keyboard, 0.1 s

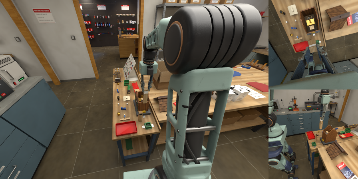R 81 386 501, 0 100 -1, 98 0 17, 29. Base. Camera 738, 0 62 78, 100 0 0

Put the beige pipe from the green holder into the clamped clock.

> a10 r5 w21 x4
